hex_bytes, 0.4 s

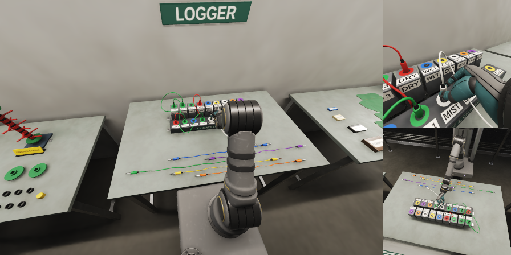R 133 605 609, -48 71 52, 73 0 68, 1, tips 11 30 104, 13 50 106, 6 38 54. Base. Camera 1546, 0 77 64, 100 0 0

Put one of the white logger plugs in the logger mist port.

7737ED8A4800800800FFF81984F7CD80F7BC7CF8008007F3800800800
